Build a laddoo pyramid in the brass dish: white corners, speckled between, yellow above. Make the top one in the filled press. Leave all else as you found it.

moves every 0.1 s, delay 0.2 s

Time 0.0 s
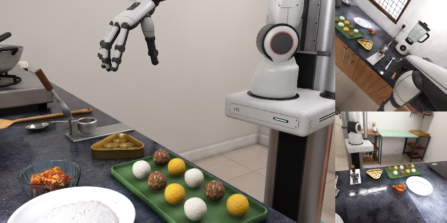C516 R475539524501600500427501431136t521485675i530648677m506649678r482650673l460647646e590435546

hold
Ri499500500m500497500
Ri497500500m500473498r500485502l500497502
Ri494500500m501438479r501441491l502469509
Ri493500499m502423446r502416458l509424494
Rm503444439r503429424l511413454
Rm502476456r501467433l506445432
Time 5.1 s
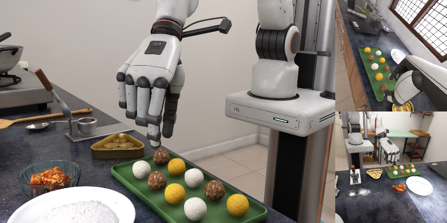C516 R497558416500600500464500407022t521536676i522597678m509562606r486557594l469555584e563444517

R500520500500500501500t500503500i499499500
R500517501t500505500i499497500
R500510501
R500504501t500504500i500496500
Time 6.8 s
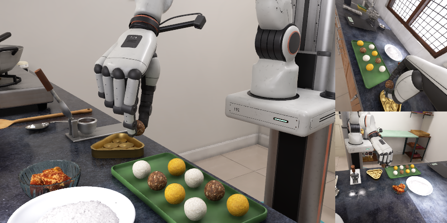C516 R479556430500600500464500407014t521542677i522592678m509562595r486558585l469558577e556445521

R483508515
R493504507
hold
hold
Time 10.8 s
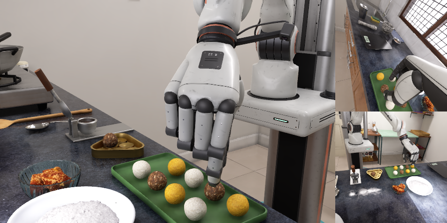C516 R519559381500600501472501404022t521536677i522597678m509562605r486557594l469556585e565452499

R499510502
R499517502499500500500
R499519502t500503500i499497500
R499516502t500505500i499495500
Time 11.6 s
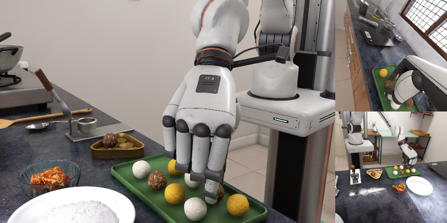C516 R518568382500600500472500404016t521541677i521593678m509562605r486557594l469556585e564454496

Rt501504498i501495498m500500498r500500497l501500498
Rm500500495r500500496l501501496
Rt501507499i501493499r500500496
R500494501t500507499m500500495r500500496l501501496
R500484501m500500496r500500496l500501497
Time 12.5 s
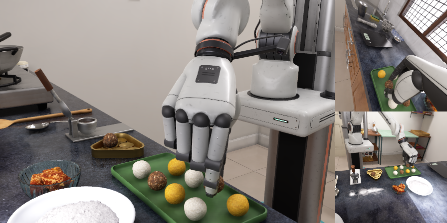C516 R516561384500600499467499406014t521542677i522591679m509562597r486558586l470558578e566450502

R458498547501526500500
R456501549501527500500
R455501549501527500500
R457501548501527501500
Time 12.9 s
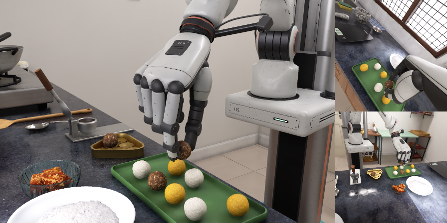C516 R501556401501600498434499424014t521542677i522591679m509562595r486559584l469558576e566445511

R457502548502527501500
R457503547502526501500
R463506541502523501500
R475508529502516501500
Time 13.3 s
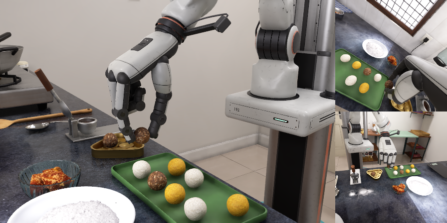C516 R482557421501600498410500456014t521542677i522591679m509562595r485559584l469558576e564444515

R486508517502510501500
R494505508
hold
hold
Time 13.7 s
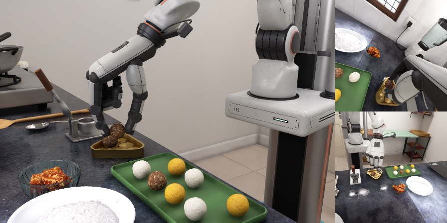C516 R472560431500600499403500476014t521542677i522591679m509562595r485559584l469558576e562445514

hold
R502504502
R503510503
R502515503
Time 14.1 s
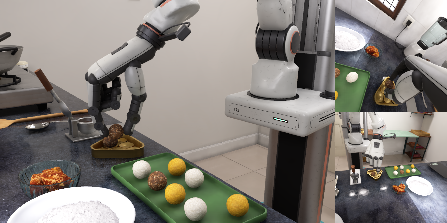C516 R472560432500600500403499476014t521542677i522591679m509562595r485559584l469558576e561445514

R501516502t500504499i500495498
R500512501t500501500i500498500
R501506501t500499500i500501500
Rt500499500i500502500
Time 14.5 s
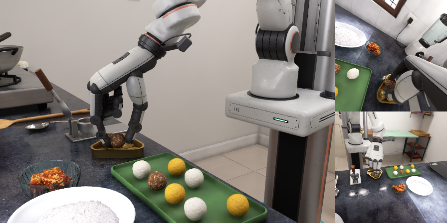C516 R473567432500600500403500476014t521541677i521591678m509562595r485559584l469558576e560447512

Rt500498500i500502500
R500500501t500498500i500502500
Rt500495500i500506500m500500502r500499502l500499501
Rt500496500m500498505r500500503l501498504
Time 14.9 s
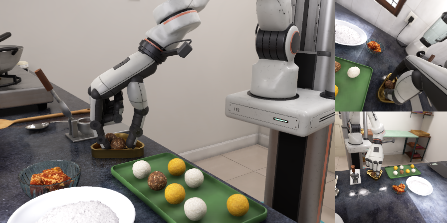C516 R473568432499600500403500476017t521539677i522593679m509562595r485559584l469558576e560447512

Rt500498500m500499507r500501505l501498505
R500497501i499500499m500500507r500501505l501499506
R500490501r500500503l501499504
R502482499500501500500m499500503r500500503
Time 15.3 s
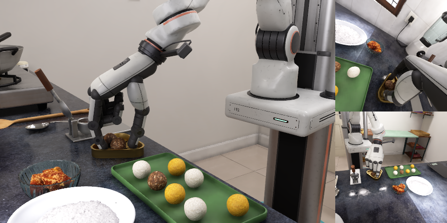C516 R473568432500600500403500476023t521535677i522599679m509561600r486559588l470556580e560447512

R508473488500506500500i500499500m499501502r500499502l500500502
R515471475500512500500
R522480461500515500500r500499501
R527493453500517499500m500500501r500499501
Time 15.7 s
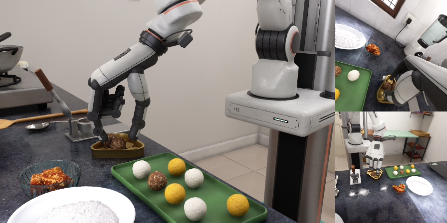C516 R475559429499600500402499482023t521536677i521598678m509561604r486559592l470555584e563446511

R528499450501517499500r500499501
R528500450501517500500r500499501
R527502453500516500500
R525504458500514500500
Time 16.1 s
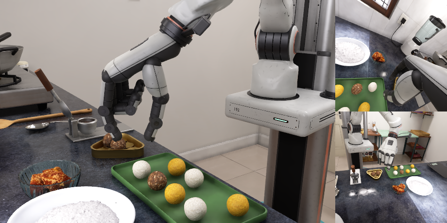C516 R486556408500600500400500507023t521536677i521598678m509561605r486558593l469556585e564456495

R518506470500511499500
R510507483500507499500
R503504494
R501501500499500500500
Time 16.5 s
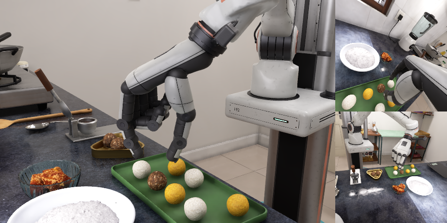C516 R495558392499600501404499527023t521536677i521598678m509561605r486557594l469556585e564468481

hold
hold
R499504500
R498510500
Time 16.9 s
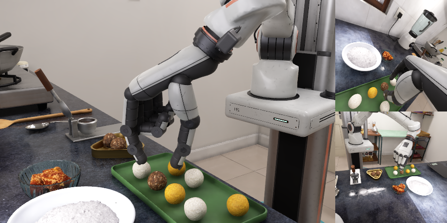C516 R495559391499600500404499528023t521536677i521598678m509561605r486557594l469556585e564468481

R498516500500500499500
R499519501499500499500t500503500i500497500
R500516501t500505500i500495500
R500510501t500505500i500495500
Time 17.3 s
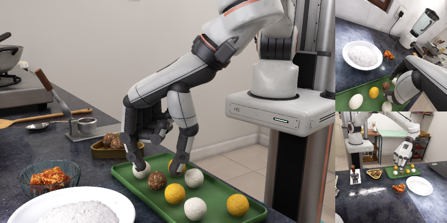C516 R495564391500600500404500528023t521536677i521598678m509561605r486557594l469556585e563471479

Rt500505500i500495500
Rt500505500i500495500
R500499502t500499500i500498500
Rt500503499i500496499m500500499r500500499l501500499
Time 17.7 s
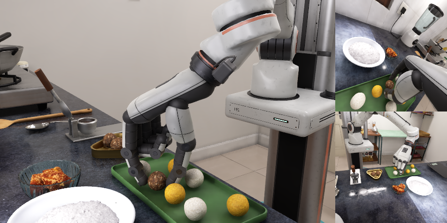C516 R495568391500600500404501528015t521541677i522593678m509561605r486557594l469556585e563471479

R500498501t500504498i500495498m500500496r500500496l501500496
R500490501t500507498i500494498m500500495
R499480504500501500500t501506499m500500495r500500496l501501496
R495470517500508500500m500500495r500500496l501501496
R489467532500516500500m500500496r500501496
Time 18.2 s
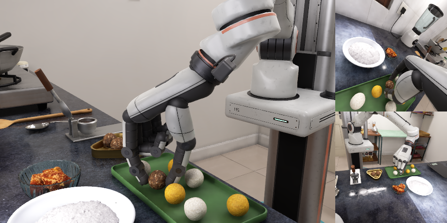C516 R495566391500600500404501528013t521542676i522591678m509562601r486557590l470556581e563470480

R483478546500520500500m500500496r500501497l500501497
R479493556501522499500
R477501560501522499500t500506499m500501498r499502498l500501498
R477502561501522500500
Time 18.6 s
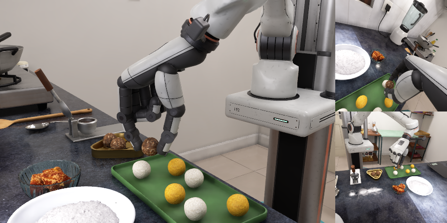C516 R489555406500600499413501550013t521542677i521591678m509562596r486558586l470557577e561463487

R479503560501522500500
R481505555501521500500
R484507542502516500500
R490509527502510499500
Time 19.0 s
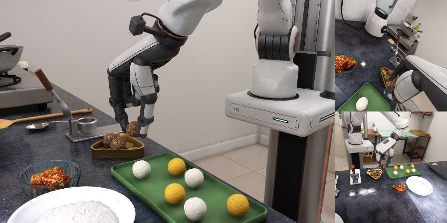C516 R480557430500600498433501575014t521542677i521591678m509563594r486559584l469558576e556458495

R496506513501505500500
R499502505501502500500
R501499501
hold
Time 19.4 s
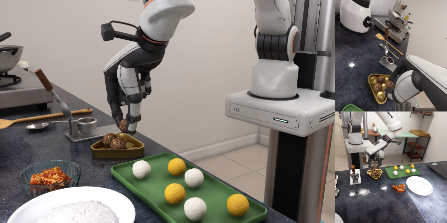C516 R476559440500600499444501583013t521542677i521591678m509563594r486559584l469558576e554459496

R501500501
R501505501
R501510500501500501500
R501514500
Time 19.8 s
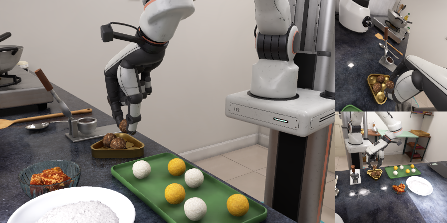C516 R476560440500600500444501583013t521542677i521591678m509563594r486559584l469558576e554459496

R501515500t500504499i501496499
R501512501t500501500i500499500
R500506502t500499500i500501500
R500502502t500499500i500501500
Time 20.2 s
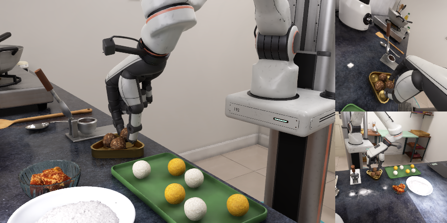C516 R477566440500600501444499583014t521542677i522591678m509563594r486559584l469558576e553462493

Rt500498500i500502500
Rt500498500i500503500
Rt500494500i500505500m500500502r500500502l500499501
Rt500496500m500500503r500498504l501498504
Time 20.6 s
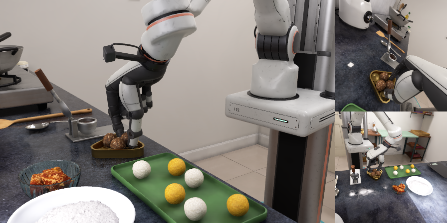C516 R476568440499600501444499583017t521540677i522593678m509563594r486559584l469558576e553462493

R500493501i499502500m500500503r500497505l501498505
R501484500m500500503r500498505l501499506
R504476490500498500500m500500503r500500503l501499503
R508471475500494500500i500499500m500500503r500500503l500500503
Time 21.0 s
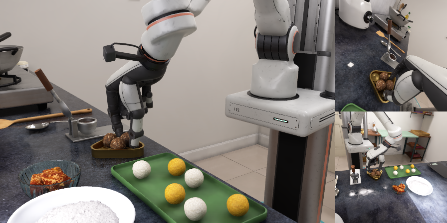C516 R476566440499600500444499583023t521536677i521598678m509563597r486557589l470556580e554461494

R512476459500491500500m500500503r500500503
R516489449500490500500m500500503l500500502
R517499443500489500500m499500503r500501502
R517502443500489500500m499500503
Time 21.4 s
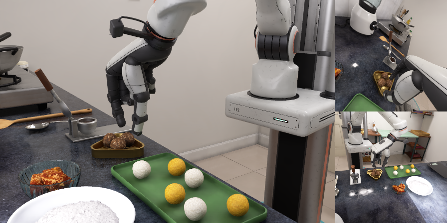C516 R480555427500600500436499577023t521536677i521598678m509562601r486556593l469556584e556464489

R514505455499491500500m500500503
R509508471498494500500
R504506485498496500500m500500502
hold
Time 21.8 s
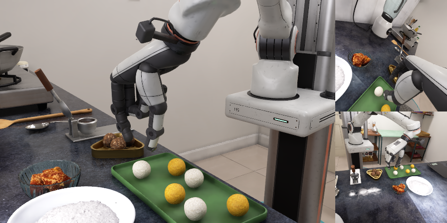C516 R487557405500600501426499568023t521536677i521598678m509562604r486557594l469556585e558476478

hold
R500500501
R500505500
R500511499
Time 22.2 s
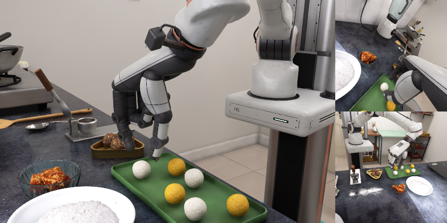C516 R487558403499600500425499566023t521536677i521597678m509562605r486557594l469556585e558476478

R499517499
R499519499499500499500t500504500i500497500
R500516501t500506500i500495500
R500510502t500506500i500495500
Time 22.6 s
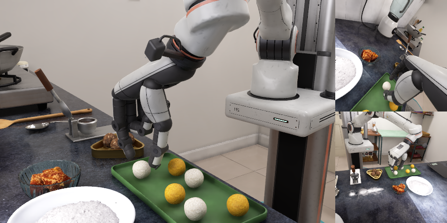C516 R487564402500600500425500566023t521536677i521597678m509562605r486557594l469556585e557479476

R500504501t500506500i500495500
Rt500505500i500495500
R500499501t500502499i500497499
Rt501504498i501494498m500500497r500500497l501500497
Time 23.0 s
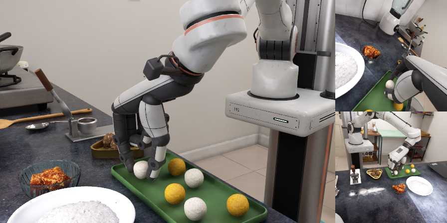C516 R487568401500600500425501566014t521542677i522593679m509562605r486557594l469556585e557480476

R500498502m500499495r500500496l501501496
R500490501t501507499r500500496
R499481503500499500500i500495499m500500495r500500496l501501496
R496472513500492501500m500500495r500500496
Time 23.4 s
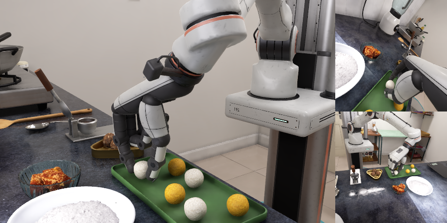C516 R487568402501600500425501566013t521542676i522591678m509561602r486557591l470556582e557479476

R492468525500484500500r500500496l500501497
R488475536500480500500m500501496r500501497l500501497
R485490543500480500500
R484500547500479500500r500502498
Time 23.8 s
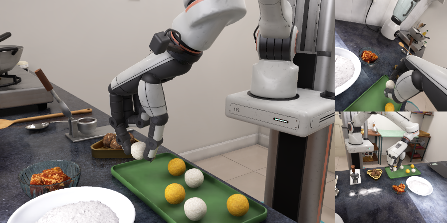C516 R485557408500600500415500553013t521542677i522592678m509561597r486557586l470557578e560463488

R482500552499477501500
R482501556499476501500
R483503555500476500500
R485505545500480501500
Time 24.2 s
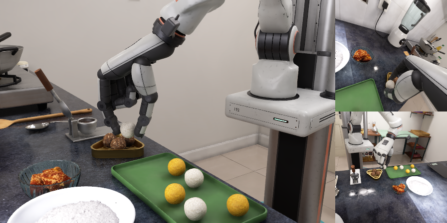C516 R477557429501600499402501521013t521543677i522592678m509563594r486559584l470558576e563447509

R489507531500486501500
R494506517500492501500
R498503507
hold
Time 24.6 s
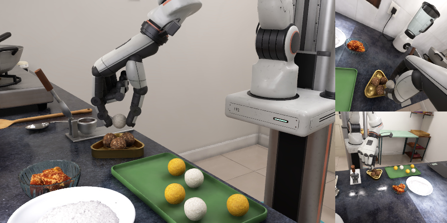C516 R472559446501600499400501494013t521543677i522592678m509563594r486559584l470558576e564443519

hold
R500499501
R500502502
R500510503501500500500
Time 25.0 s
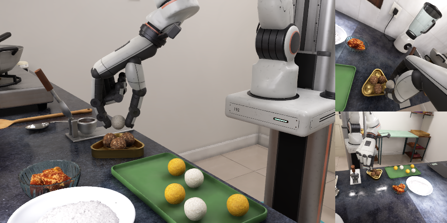C516 R471560446500600499400500493013t521543677i522592678m509563594r486559584l470558576e564443520

R501514504t500503499i500497499
R501512503t500501500i500499500
R500506501t500499500i500501500
R500503501t500498500i500502500
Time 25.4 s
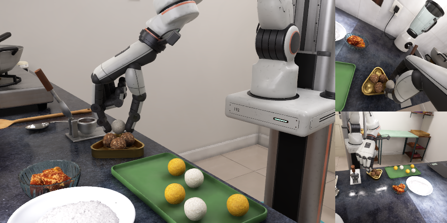C516 R471564447500600501400500493014t521542677i522592678m509563594r486559584l470558576e563443518

R501502501t500498500i500502500
Rt500497500i500503500
Rt500492500i500505500m500500503r500499503l500499502
R501500501t500491500i500503500m500501505r500498506l499500504
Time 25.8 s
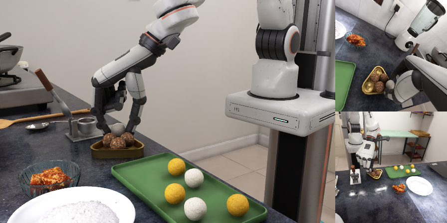C516 R471565447500600500400500493016t521542677i522594678m509562594r486559584l470558576e562444518

R501493501i500501500m500501505r500499507l499500504
R502482499500499500500t500499500m500501505r500499506l500500504
R510473488500491500500t500502500
R520471474500480500500m499500503l501500502
